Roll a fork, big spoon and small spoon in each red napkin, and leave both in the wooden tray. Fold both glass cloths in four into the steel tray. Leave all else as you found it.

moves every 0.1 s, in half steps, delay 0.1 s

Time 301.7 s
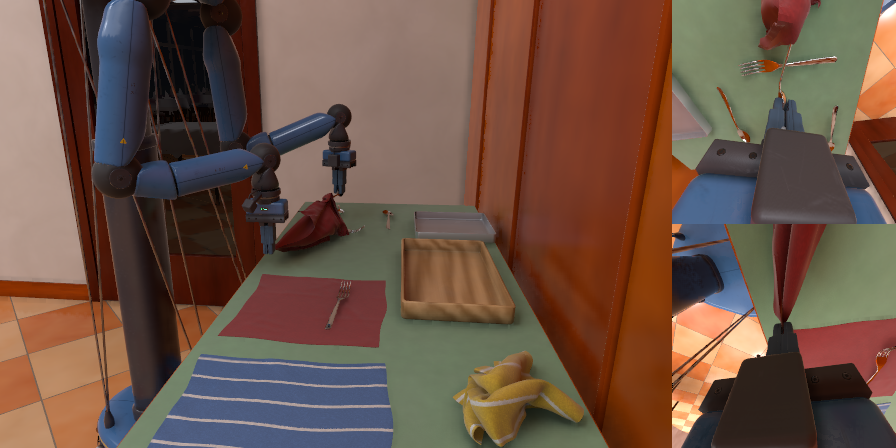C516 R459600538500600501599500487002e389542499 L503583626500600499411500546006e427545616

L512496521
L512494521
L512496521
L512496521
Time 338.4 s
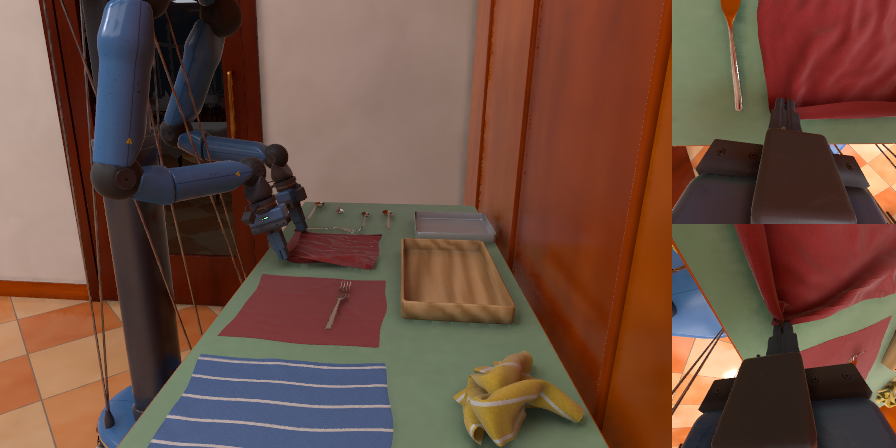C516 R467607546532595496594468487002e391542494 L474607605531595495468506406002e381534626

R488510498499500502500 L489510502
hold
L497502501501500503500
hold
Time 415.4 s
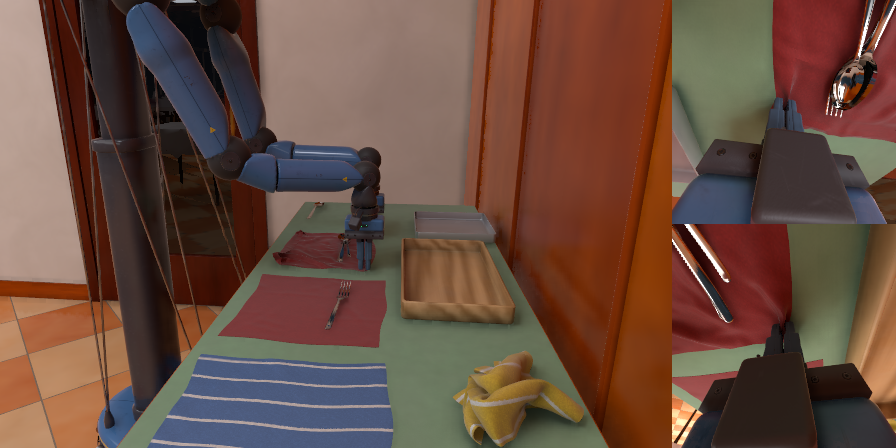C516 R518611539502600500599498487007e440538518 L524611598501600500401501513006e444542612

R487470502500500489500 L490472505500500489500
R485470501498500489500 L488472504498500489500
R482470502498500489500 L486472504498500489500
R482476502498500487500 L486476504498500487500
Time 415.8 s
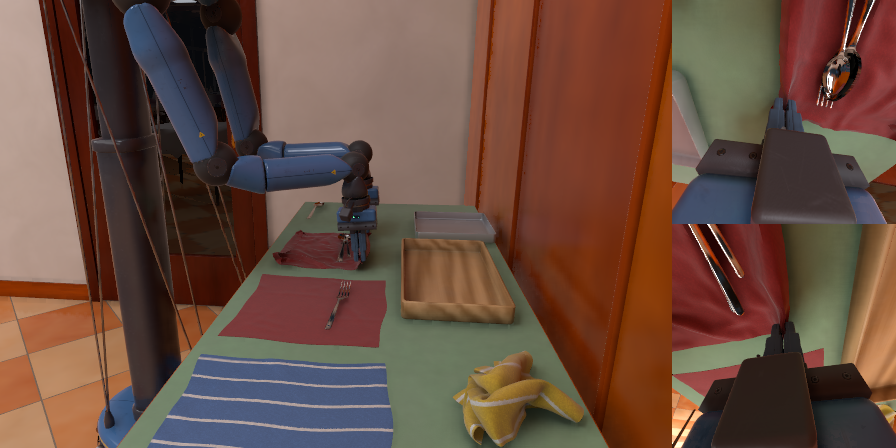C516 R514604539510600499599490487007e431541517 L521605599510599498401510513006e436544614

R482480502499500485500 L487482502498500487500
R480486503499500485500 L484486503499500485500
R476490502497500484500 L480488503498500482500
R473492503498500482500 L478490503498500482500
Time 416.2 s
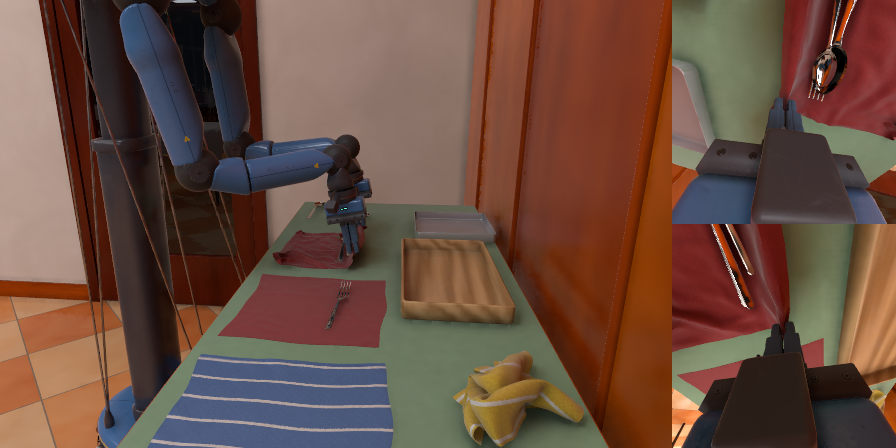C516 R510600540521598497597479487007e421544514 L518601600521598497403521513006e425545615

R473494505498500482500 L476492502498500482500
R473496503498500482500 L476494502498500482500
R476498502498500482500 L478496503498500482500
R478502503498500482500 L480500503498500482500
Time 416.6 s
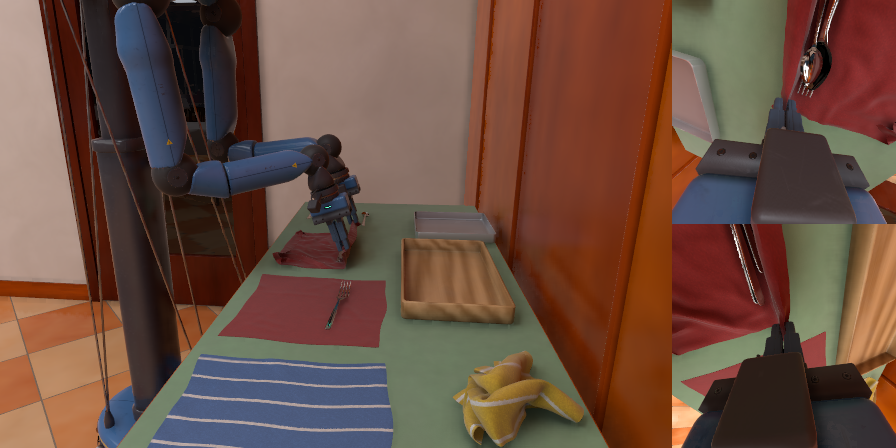C516 R504599541534594495593465488007e410545510 L513599601534594495407535512006e412544618

R478506503497500484500 L482504504497500484500
R478510503499500485500 L482510502497500484500
R480514503499500485500 L482512502499500485500
R482516504499500485500 L482512502499500485500
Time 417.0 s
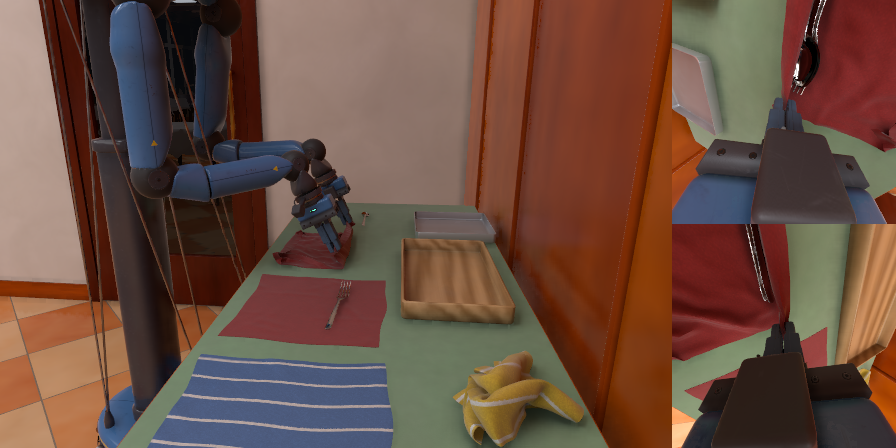C516 R499600541546589494588454488007e402545506 L508601601546589494412546511006e402542620

R482518502498500487500 L482514502499500485500
R483518500498500487500 L484516503498500487500
R487516502498500489500 L487512502498500489500
R489514502499500491500 L489510500499500491500
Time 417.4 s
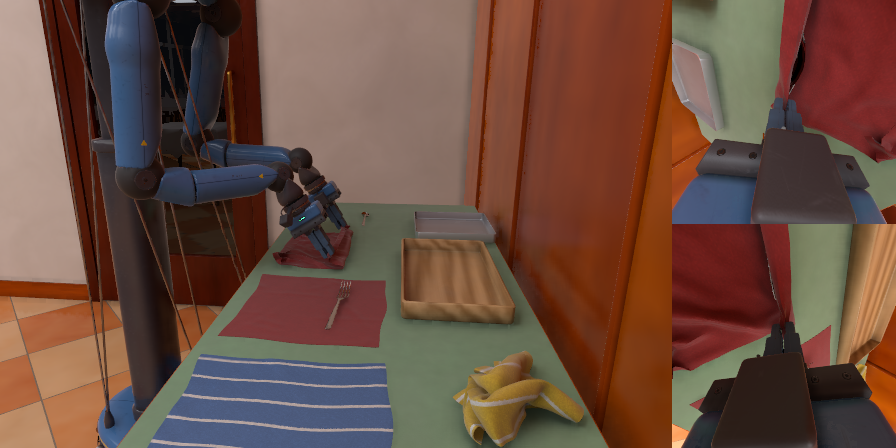C516 R495604542555583493583445489007e397544502 L505604602555583493417555511006e395540621

R491510501500500494500 L491508501500500494500
R494506500 L496504501
R498502499501500498500
R500500500
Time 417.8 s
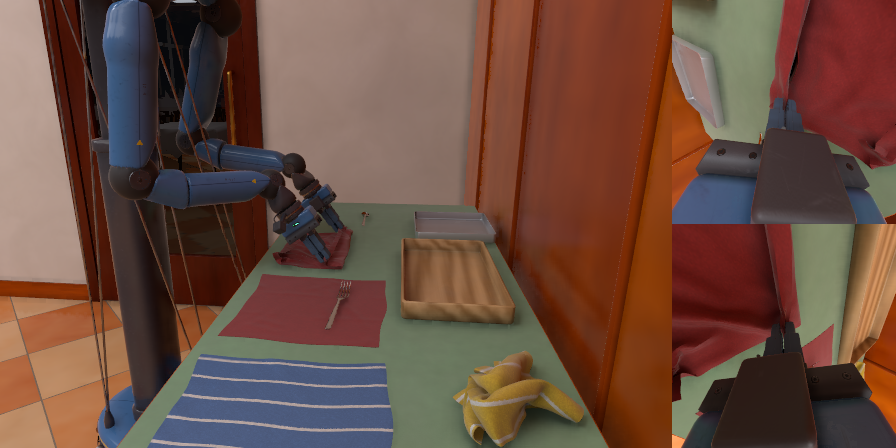C516 R494606542558581492580441489007e396544501 L503605602558581493420559511006e393540622

hold
hold
R498502499 L497502501
R496502501 L493506502
R494504500 L491508501
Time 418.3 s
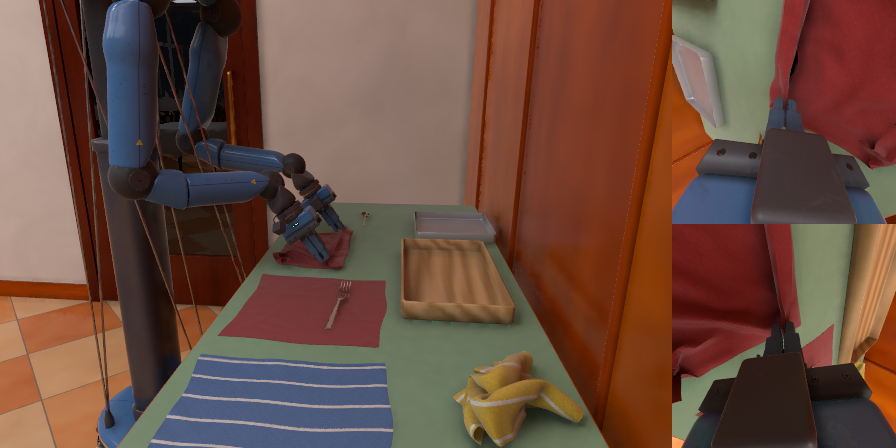C516 R494606542558581493580441489007e396544501 L503605602558581493420559511006e393540622

R496504501 L494508500
R496504501 L496506501
R497502501500500500511 L496504501498500499512
hold
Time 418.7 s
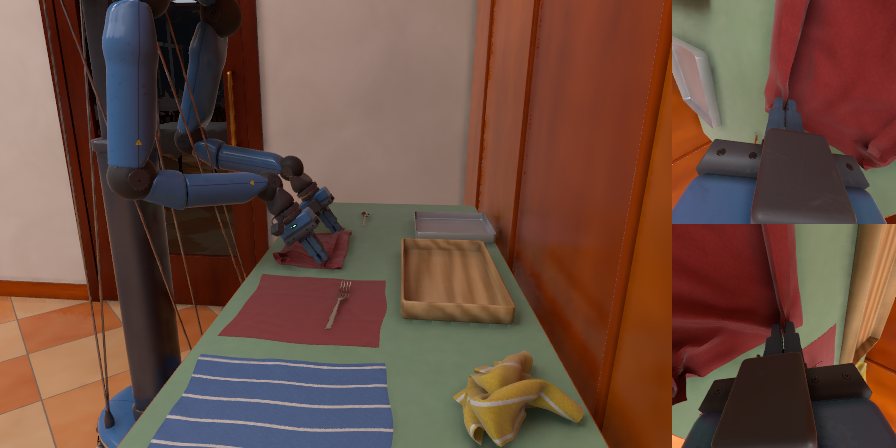C516 R493607542558581493580441489007e395544500 L502607602558581493420559511006e392539622

hold
hold
hold
L500500500
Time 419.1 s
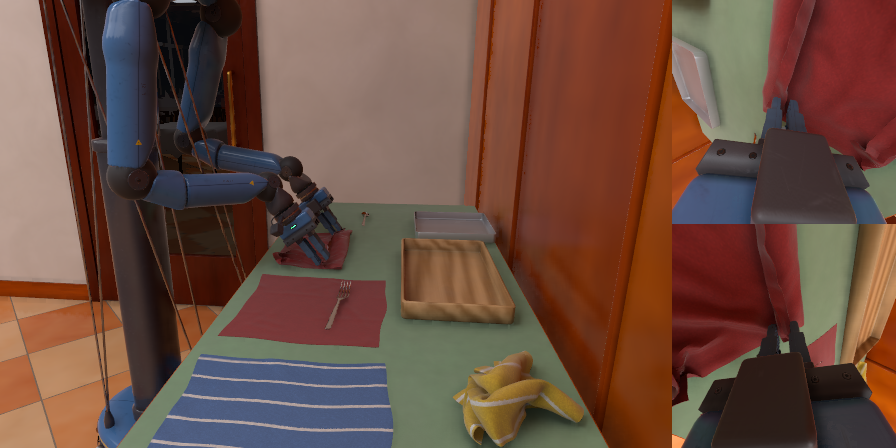C516 R493607542558581493580441489018e395544500 L501607602558581492420559510018e391539622

hold
R498500499
hold
hold
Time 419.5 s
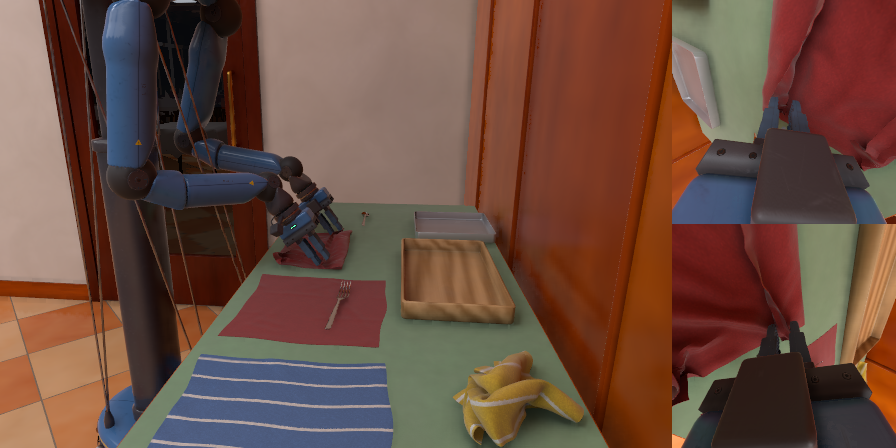C516 R492607542558581493580441489018e395544500 L501607602558581492420559510018e392539622

hold
hold
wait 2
R496490501499500502500 L495490502501500503500
R489480500500500506500 L488480504502500505500
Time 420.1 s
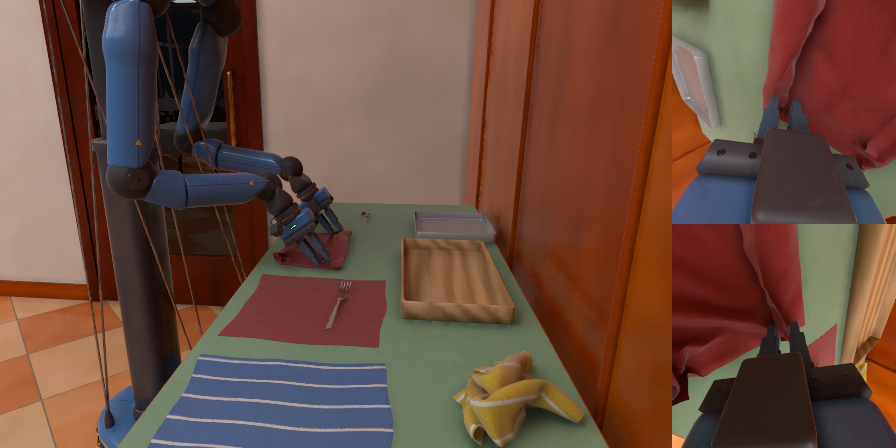C516 R492607542558581493580441489018e395543500 L501607602558581492420559510018e391539622

R483472500501500509500 L483472505502500507500
R481470500501500509500 L482470504501500509500
R479472499501500509500 L482472504500500511500
R478476501500500511504 L479476505502500513504
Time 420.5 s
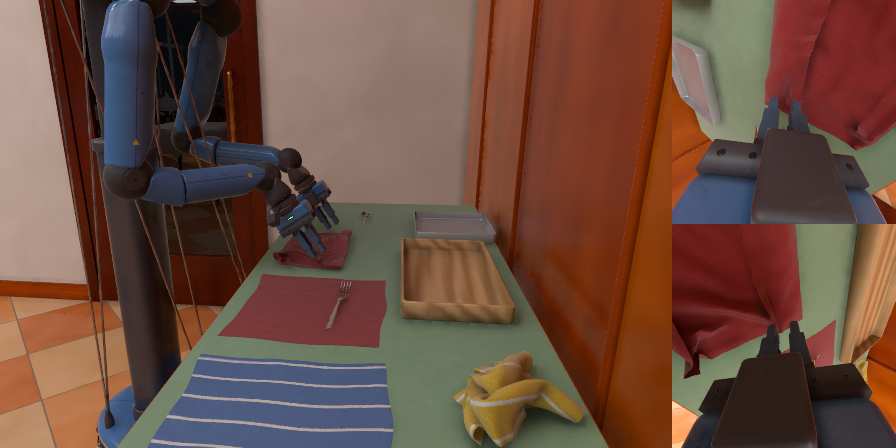C516 R489602542554584493583446489018e394543499 L498602603554584493417554511018e389538623

R477482505501500515500 L476480502501500515500
R476486508502500520508 L472486501502500518508
R472486513503500522500 L468488500503500522500
R471488517503500527511 L465488496503500527504
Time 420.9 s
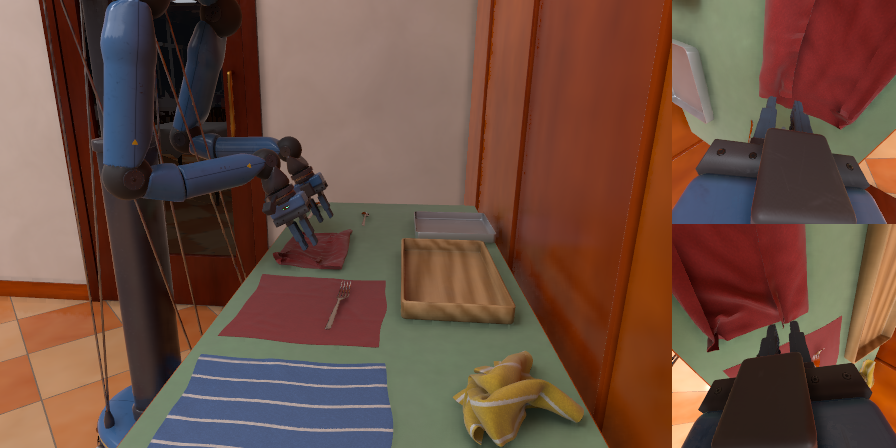C516 R483597544542591494590457488026e395543500 L492597604542591494410542512026e389538623

R469490521505500529500 L464490494505500529500
R469490521505500529504 L464492494505500529504
R472492520503500529500 L466492494503500529500
R474492520503500527504 L470492494503500527504
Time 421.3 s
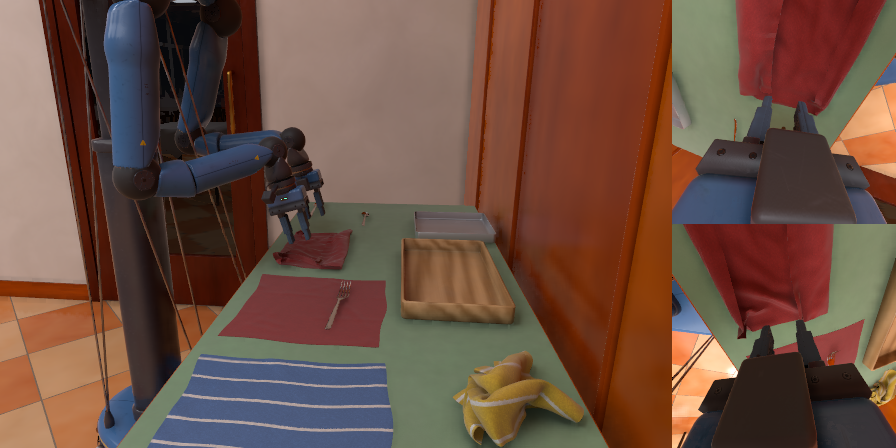C516 R476595548522598497597478487034e400544504 L483595603522598497403522513034e394540623

R478494515503500522500 L474494495503500522500
R483496511503500516500 L480496497501500515500
R492498506501500509500 L488498498501500509500
hold
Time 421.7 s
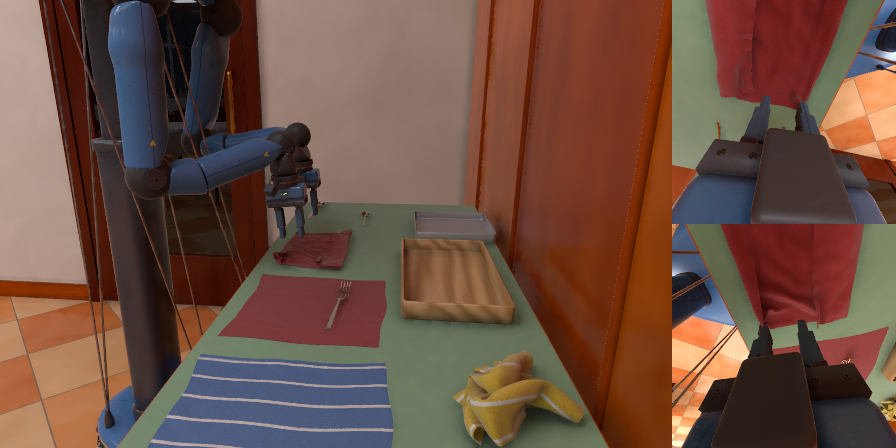C516 R472594551507600499599492487038e403545506 L478594602508600499401508513038e397541623

hold
hold
R494508498 L496508505499500502500
R489518496501500503503 L491518507501500504504
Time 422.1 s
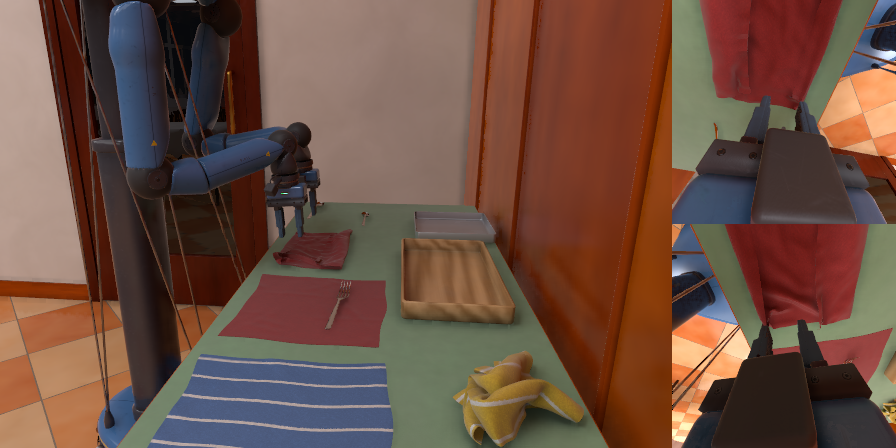C516 R471594551507600499599493487038e403545506 L478594602506600499401506513038e397541622

R482526496501500504500 L488524511501500504500
R480528495500500506500 L485528514501500504500
R481530493502500507500 L483532513501500504500
R481532493502500505504 L483532511501500504503
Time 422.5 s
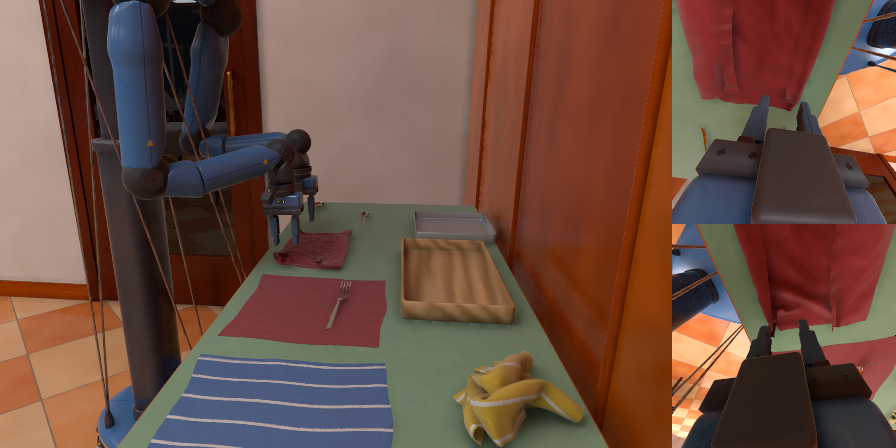C516 R468600550503600499599497487041e401544505 L475600604503600499401503513042e396541622

R485530495501500504500 L488530509501500504500
R491526497 L494528506
R496524501 L497524503
R497522501 L499520502
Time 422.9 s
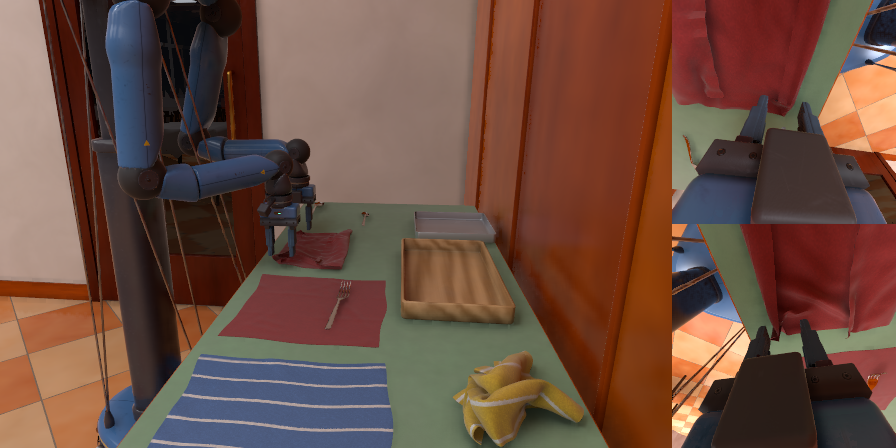C516 R465607549500600500599500487045e399544504 L473607606500600500401500513045e395540621

R500520500 L500520500
R500518500 L500518500
R500514500 L500514500
R500510500 L500510500
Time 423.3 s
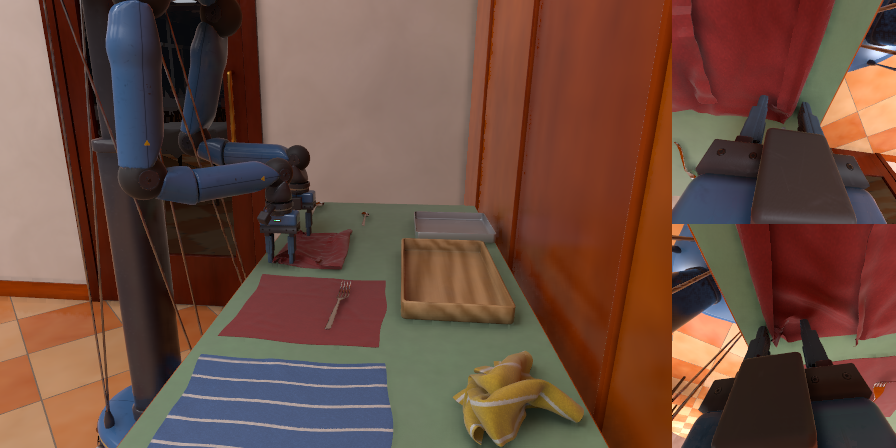C516 R465611549500600500599500487045e400544504 L473611606500600500401500513045e395540621

L500506500
hold
hold
R500504500499500502490 L500504500501500503478
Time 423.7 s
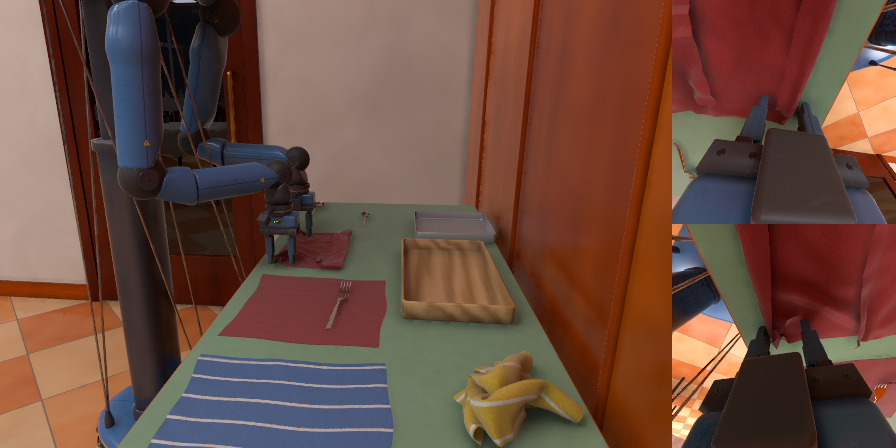C516 R465611549501600500599499487045e400544504 L473611606501600500401501513045e395540621

R500504500499500502490
R500504500500500500490
hold
hold
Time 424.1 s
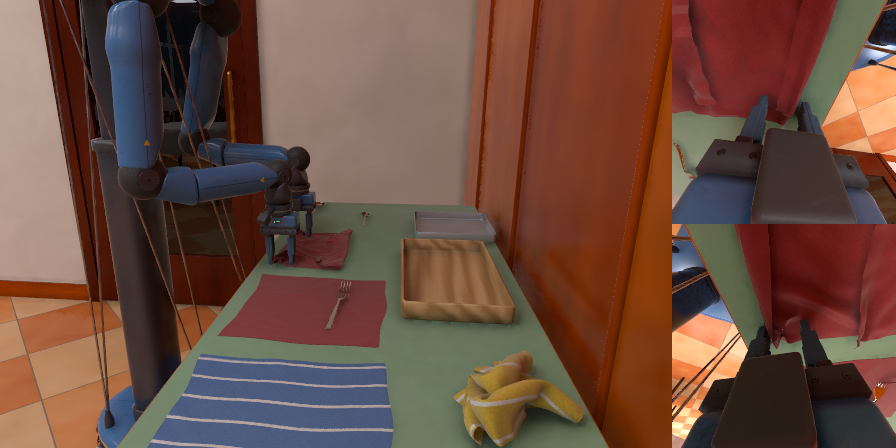C516 R465611549501600500599499487037e400544504 L473611606501600500401501513042e395540621

R498502499501500503490
R498504499501500503490
R498504499499500502497 L496504501499500502500
hold
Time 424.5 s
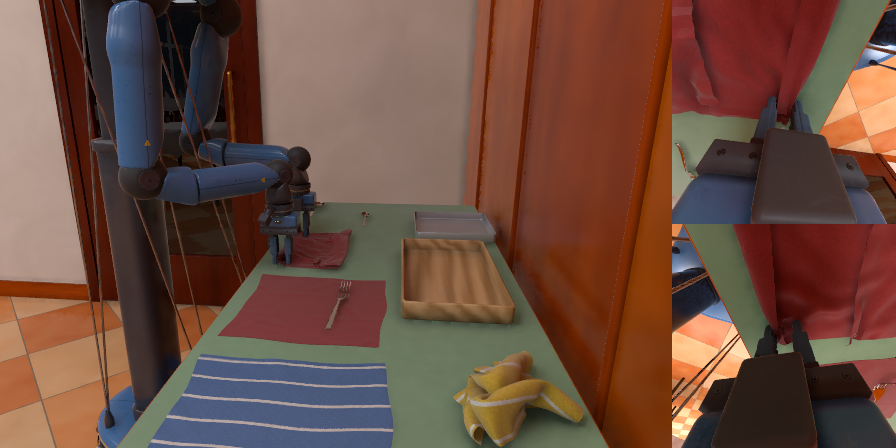C516 R465611549501600500599499487023e400544504 L474611606501600500401501513023e396540621

L496504501499500502497
L496504501499500502509
hold
hold
hold
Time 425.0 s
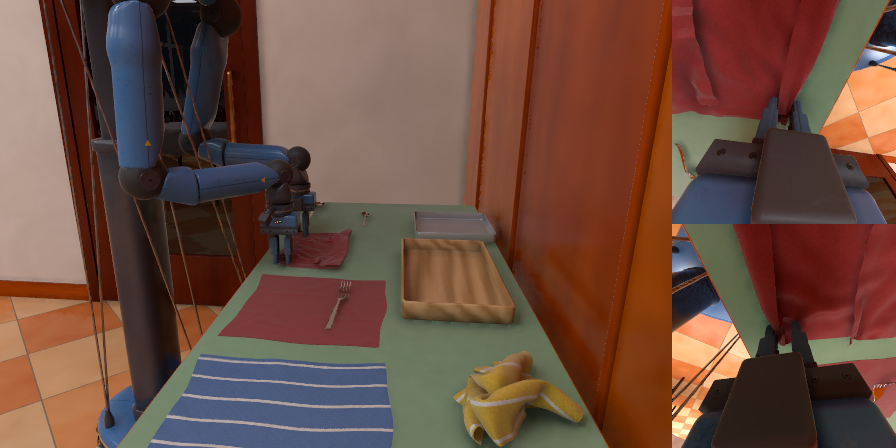C516 R465611549501600500599499487023e400544504 L473611606501600500401501513020e395540621

R496504499501500503490 L496504501501500503490
R498504499501500503490 L496504501501500503490
R498504499500500500490 L496504501499500502490
L496504501499500502490
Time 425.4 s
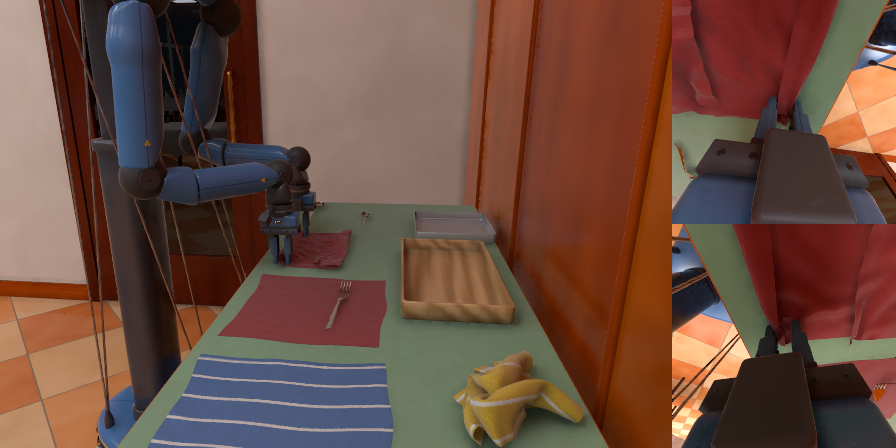C516 R465611549500600500599500487022e400544504 L473611606501600500401501513020e396540621

R496504499499500502494 L496504501499500502494
R496504499499500502493 L496504501499500502494
R496504499499500502493 L497504501502500501494
hold
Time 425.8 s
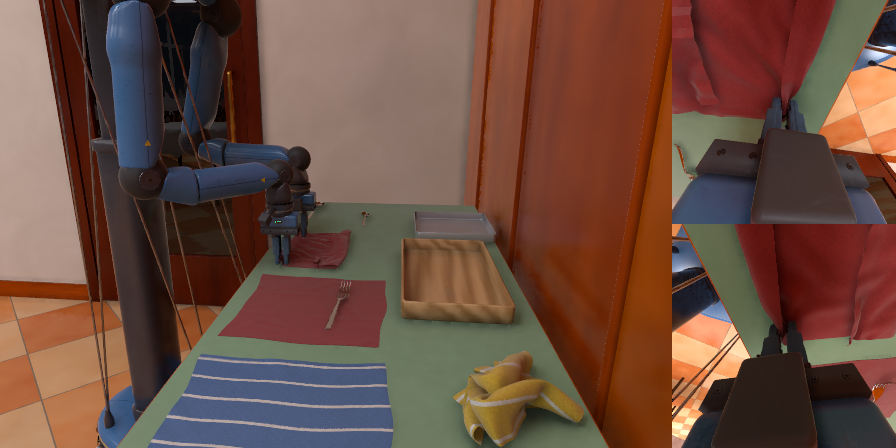C516 R465611549501600500599499487013e400544504 L473611606501600500401501513008e395540621

L496504501499500502500
hold
hold
hold
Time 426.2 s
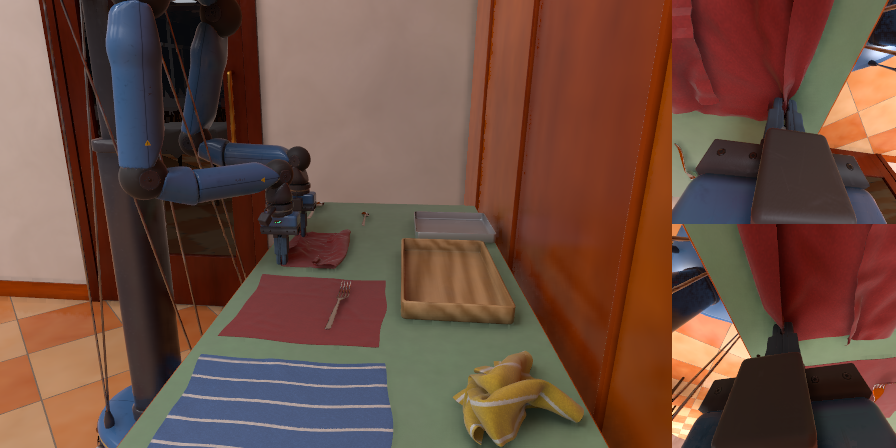C516 R465611549501600500599499487004e400544504 L473611606501600500401501513008e395540621

hold
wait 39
R501494498500500500500 L500494500500500500500
R505482498501500498500 L504484499501500498500
R511470500499500496500 L509472499499500496500
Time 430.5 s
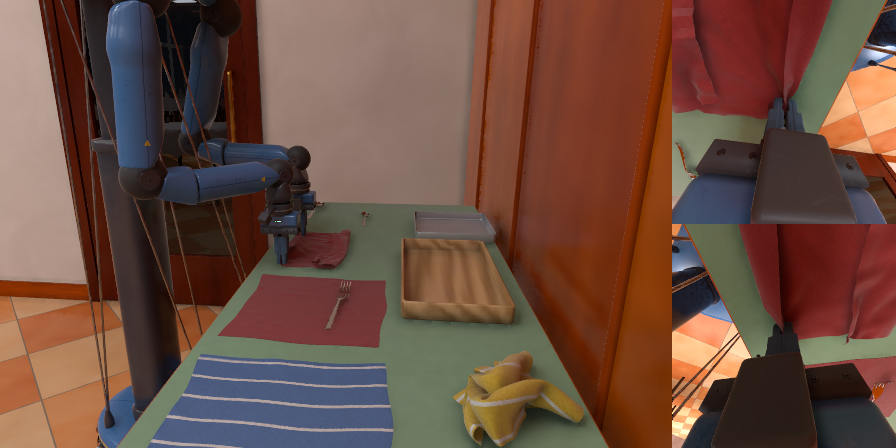C516 R465610549501600500599499487003e400544504 L473610606501600500401501513007e395540621

R513466498500500494500 L511464498499500496500
R518462498500500494500 L515462499499500496500
R518462496498500495500 L518462498500500494500
R520464498 L518464498499500496500
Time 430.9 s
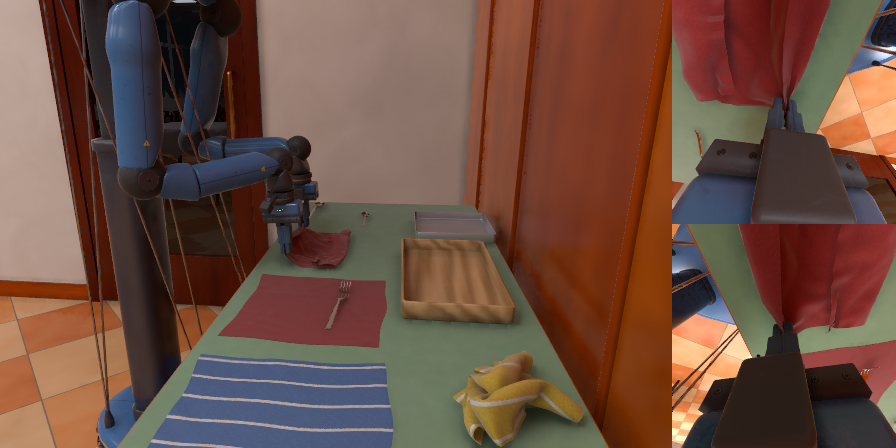C516 R469602549505600500599495487003e399544504 L476603606505600499401505513007e395540621

R522468497499500497500 L522468497499500497500
R527470497 L527470497
R531472496500500500500 L529472495
R538474494501500503500 L535474495501500503500
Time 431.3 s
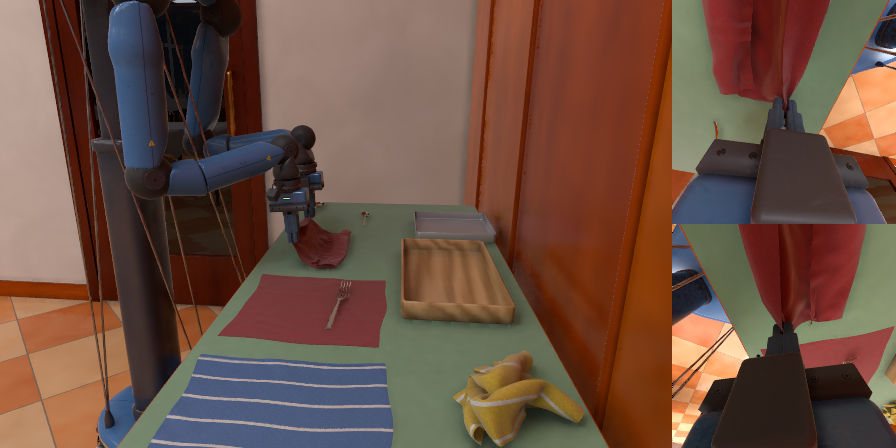C516 R475594548507600499599493487003e404545507 L482595605507600499401507513007e400542620

R542474494501502504500 L542474496501500504500
R544476494500502506500 L544476494500500506500
R546480495500500506500 L546480495500500506500
R547486493500500506500 L546486495502500507500
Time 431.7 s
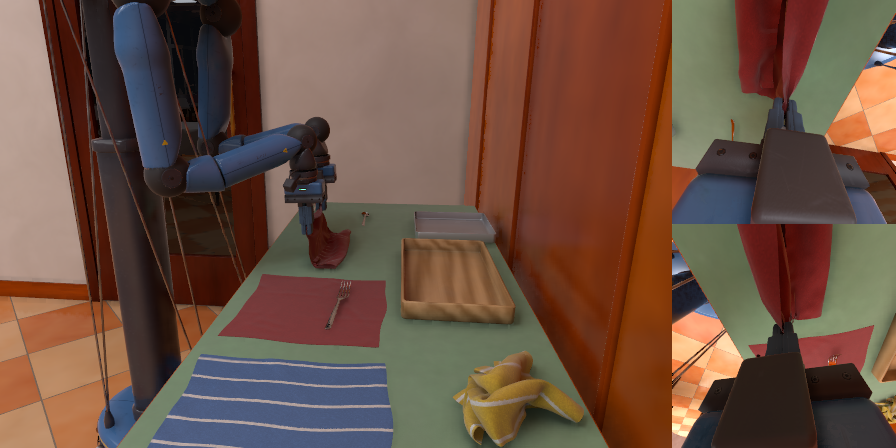C516 R485589547503600500599497487003e413545512 L492589604503600499401503513007e413544617

R545492492500500506500 L544492494502500507500
R542498494501500504500 L542498494501500504500
R542502496502500507500 L541502493500500506500
R542506496501500509500 L540506495501500509500
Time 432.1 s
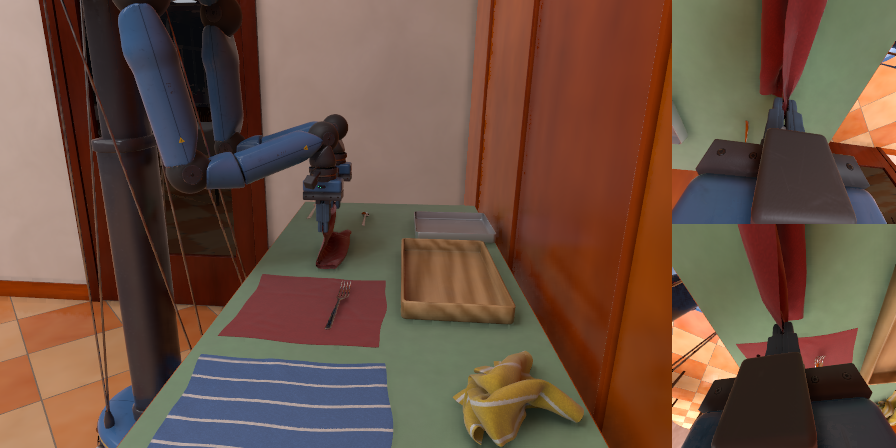C516 R494589545498600500599502487003e421544515 L501589603498600500401498513007e423545616

R542512496501500509500 L540512495501500509500
R540516495501500509500 L538516494501500509500
R538516494501500509500 L538516494501500509500
R536516494501500509500 L535516495501500509500
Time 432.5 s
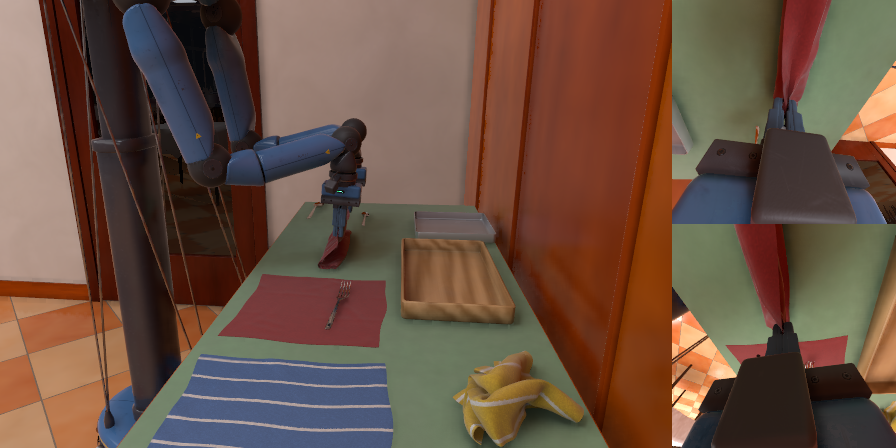C516 R503592544491600501599509487003e432541518 L510592601491600501401491513007e435544614

R533516497502500507500 L531516496502500507500
R531518496502500507500 L529518495502500507500
R527520495501500509500 L527520497501500509500
R527522497501500509500 L525524496501500509500
